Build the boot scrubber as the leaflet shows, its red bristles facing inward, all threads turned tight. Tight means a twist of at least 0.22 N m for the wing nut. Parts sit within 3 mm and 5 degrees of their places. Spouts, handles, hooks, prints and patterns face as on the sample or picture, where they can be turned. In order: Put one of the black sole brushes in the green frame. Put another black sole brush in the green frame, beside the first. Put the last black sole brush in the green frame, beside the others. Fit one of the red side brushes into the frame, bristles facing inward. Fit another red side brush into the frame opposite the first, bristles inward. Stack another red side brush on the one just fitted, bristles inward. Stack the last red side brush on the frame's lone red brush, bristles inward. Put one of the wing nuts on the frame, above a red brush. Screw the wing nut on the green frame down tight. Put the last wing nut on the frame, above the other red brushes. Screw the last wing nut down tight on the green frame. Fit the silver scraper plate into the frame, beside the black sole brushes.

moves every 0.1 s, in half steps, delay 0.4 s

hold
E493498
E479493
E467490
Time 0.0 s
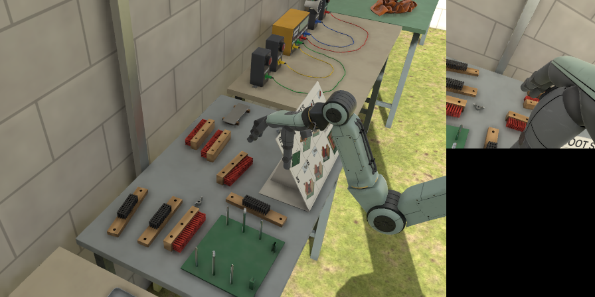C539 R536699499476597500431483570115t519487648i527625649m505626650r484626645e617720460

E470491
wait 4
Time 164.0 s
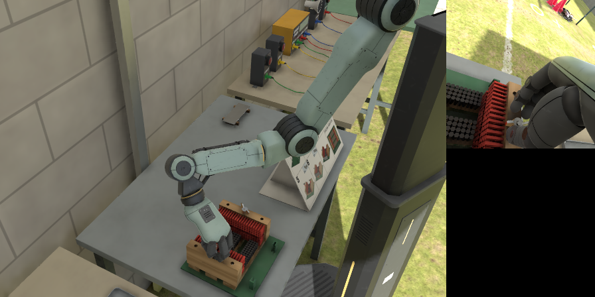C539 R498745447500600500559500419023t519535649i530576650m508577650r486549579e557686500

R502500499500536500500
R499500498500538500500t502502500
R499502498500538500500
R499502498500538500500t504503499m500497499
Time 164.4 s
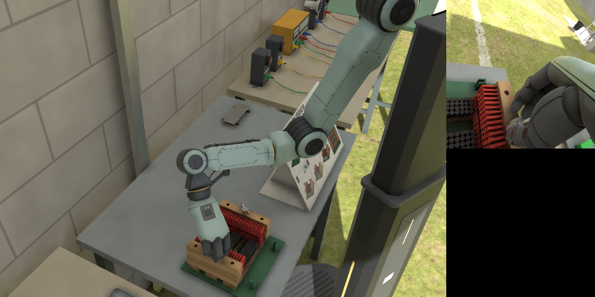C539 R498745446500600500532500405023t518535649i530576650m508577650r486549579e565690504

R499500498500538500500
R499500498499538503500t505504499
R499502498499538503500m499496499
R500500500500538500500t506505499
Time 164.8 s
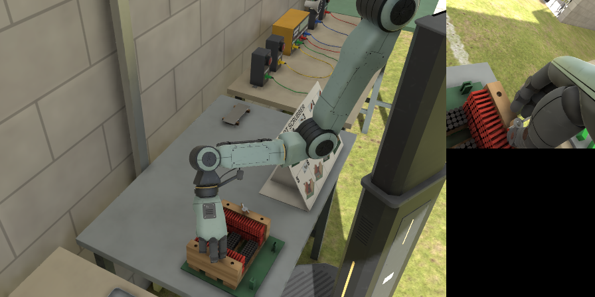C539 R498745446500600500504500400024t517534649i530576650m509578650r486549579e573693506

R500500500500540500500m498496499
R499502498500540500500t507506499m498495499
R499500498500538500500t508506499m498494498
R498500501501538502500t508507499
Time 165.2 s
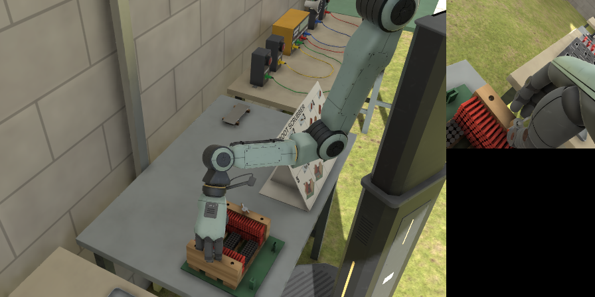C539 R498745445500600500476500403024t517534649i530576650m509578650r486549579e581695509

R498500501501538502500t509507499
R497500499500538500500t509508499m499493498
R498500501500534500500t510508499
R498500501500532500500t511509499
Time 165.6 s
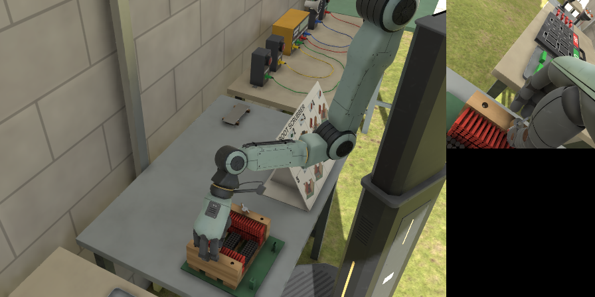C539 R498745445500600500449500414024t517534649i530576650m508578651r486549579e587696510

R498502501500528500500m498492497
R498502501500526500500t511509499m498492497
R500500500500524500500t510509498m498491497
R498500501501522502500t512510498
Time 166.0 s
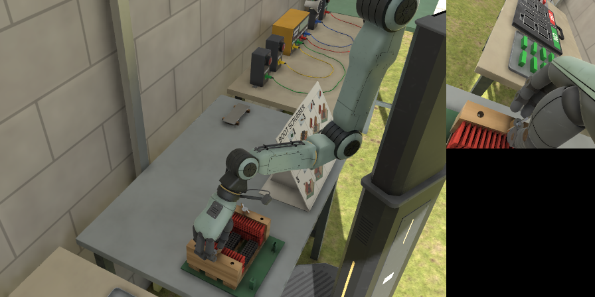C539 R498745445500600500429500430024t516534649i530576650m509579651r486549579e591697511

R498502501502520499500t513511498m498490496
R499502503502518499500t514512498m498490496
R499502503500518500500t513512497m499490496
R499502503500518500500t514512497m498489496
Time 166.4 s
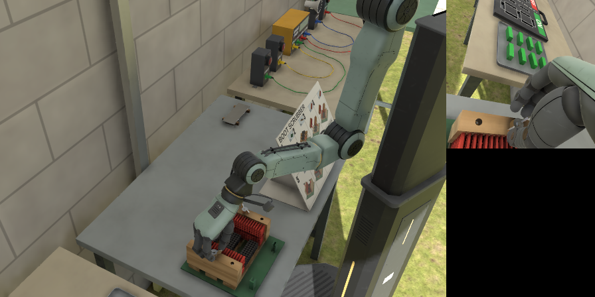C539 R498745444500600499418499443025t516534649i530576650m509579651r486549579e593697511

R499502503500518500500t515513497
R499502503500516500500t516513497m498488495
R499502503502516499500t517514497m498487495
R499502503502516499500t517515496
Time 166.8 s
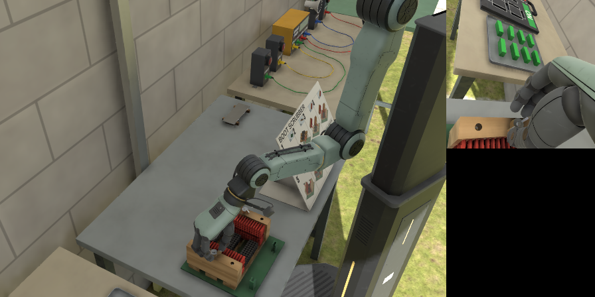C539 R498745444500600500412500452025t516534649i530576650m509579651r486549579e593697511

R499502503500516500500t518515496
R499502503500514500500t518516496m498486494
R499500503500514500500t519516496
R499500503500514500500t519516496
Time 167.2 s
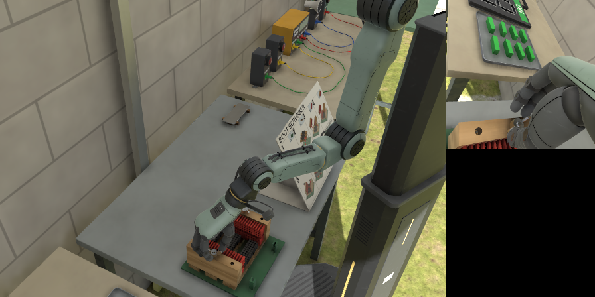C539 R497745444500600500408500460025t516533649i530576650m509579651r486549579e593697511

R499502503502512499500t520517495m497485494
R499502503502510499500m497485494
R499500503500510500500t521518495m497484493
Rt521518494
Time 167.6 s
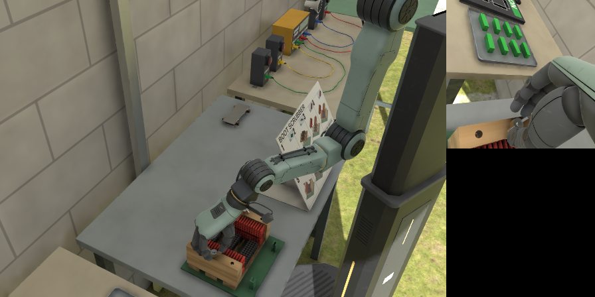C539 R497745444499600500406499466025t516534649i530576650m509579651r486549579e593697511

Rt521519494m498483493
Rt522519494
Rm498483493
Rt522520494m497482492
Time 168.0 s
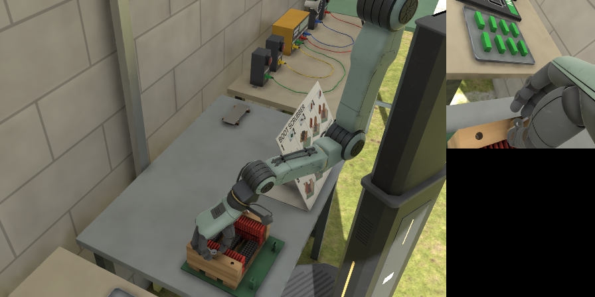C539 R497745444499600500405499469024t517534649i530576650m508579651r486549579e593697510

hold
Rt522521493
Rm499482492
R499500503500504500500t522519493i500502500m499483492
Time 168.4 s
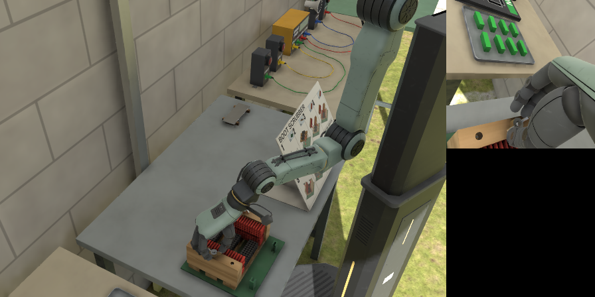C539 R497745444499600500405499469024t518534649i530576650m509578650r486549579e593697510

R501500502500492500500t522515494i500505500m499487493
R501500502500478500500t521512494i500507500m498490493
R501500502500474500500t520510494m498492493
R502498499500476500500t517509495m499493495
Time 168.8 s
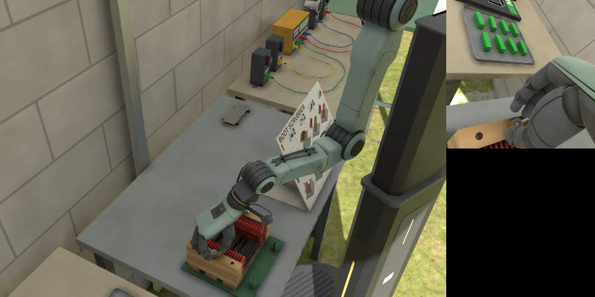C539 R497745444500600500405500468023t519535649i530576650m507578650r486549579e593697510

R502496499500482500500t515507497m499495496
R501492497500488500500t513505498m499496498
R503480496t510503499m500498499
R503464501t507502499i500501499m500499499
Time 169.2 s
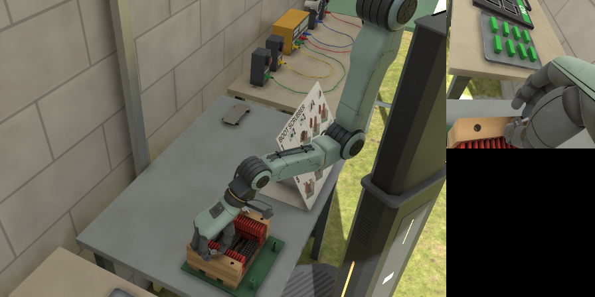C539 R497746445500600500413500450025t525536647i531583650m507577647r486549579e593697511

R500446524502512504500t501497500i500504500m500504500
R498438556503518505500t488486503i500508500m501513503
R498442587503514505500t484481503i500510500m502517504
R499456606503506507500t486482502i500511500m502517503
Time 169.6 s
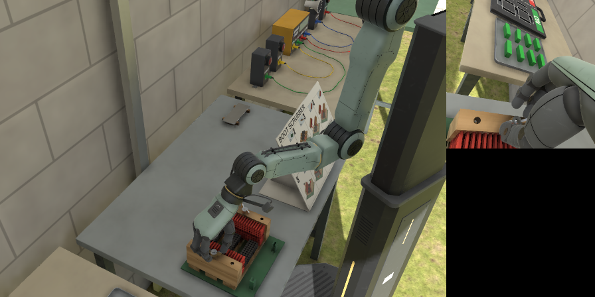C539 R498743445500600500418500442024t536537646i531583650m506576646r486549579e592697511

R499468615503502507500t492485500i500511500m501514501
R500474619505500506500t497489500i500509500m500510500
R499480617505498506500
R500486615505500506500
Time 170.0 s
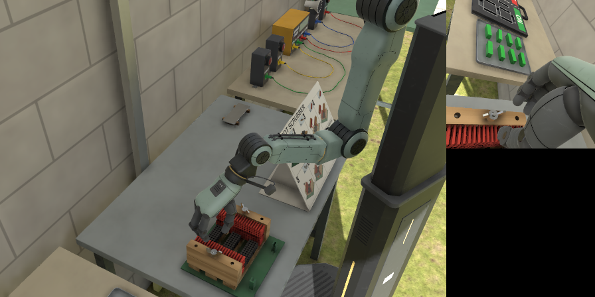C539 R497731459495600501413497450049t524523649i531592650m508590649r486549579e599697516

R503488616504500505500
R504490613504500505500
R503494611504502505500
R503496611504504503500
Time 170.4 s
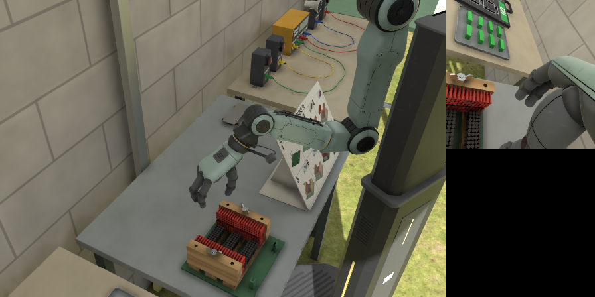C539 R497725485490599503414493450074t519510649i531602650m508602650r486549579e607697518

R504496613504504503500
R505498615504504503500
R506502616503506501500
R507504620503508501500
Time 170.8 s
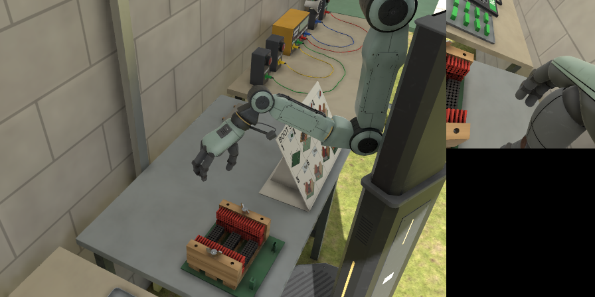C539 R497723510486599505414490450074t519509649i531603650m508603650r486549579e609697515

R508504622503510501500
R508506622502512499500
R510508621502512499500
R511512623502514499500
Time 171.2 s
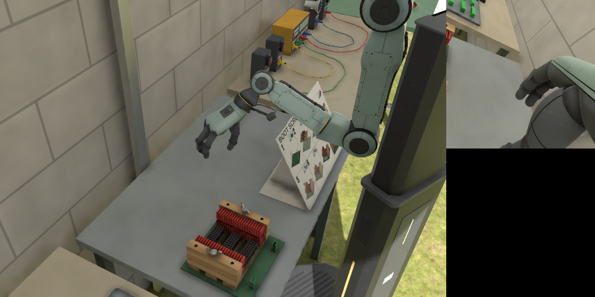C539 R499723535484599506412489453074t519509649i531603650m508603650r486549579e604697515

R513514622501516497500
R513514622501518497500
R515518621501520497500
R516520620501520497500
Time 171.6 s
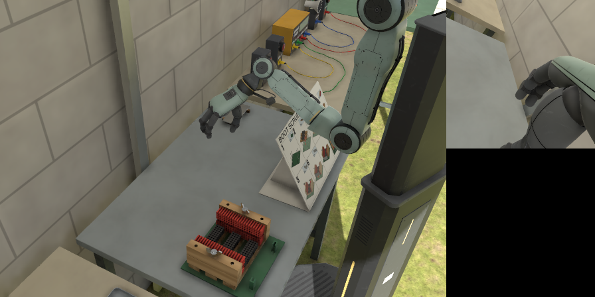C539 R501724562484598508409488461074t519509649i531603650m508603650r486549579e596697522

R516522620500522496500
R516526619498526496500
R517530618498528496500
R521532616497530495500
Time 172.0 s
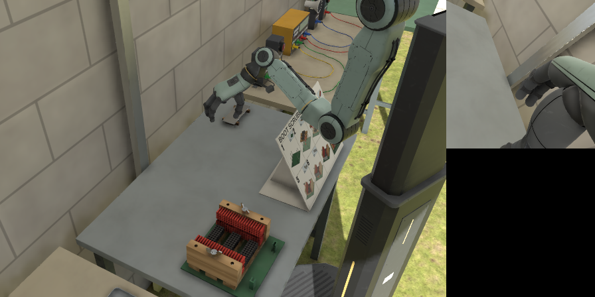C539 R504728589486599509404489474074t519509649i531603650m508603650r486549579e590696533

R522536613496532495500
R522544613496534495500
R523550611496538495500
R523556606496540495500
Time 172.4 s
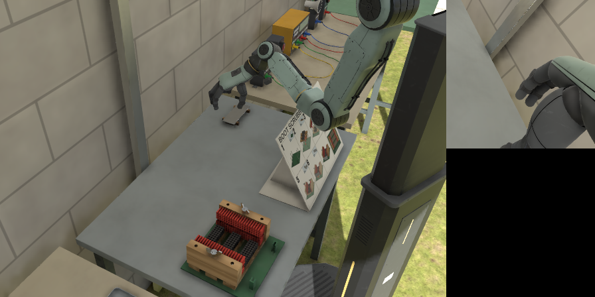C539 R508734615491599508401491493074t519509649i531603650m508603650r486549579e585692546

R522564594495538498500
R519568575495536498500
R516568552496530497500
R509560529499520498500
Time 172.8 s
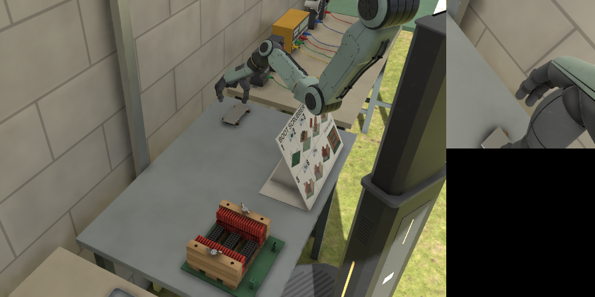C539 R513744640496600505402495520074t519509649i531603650m508603650r486549579e582686560

R503546512502512499500
R502530504
R499518498
hold
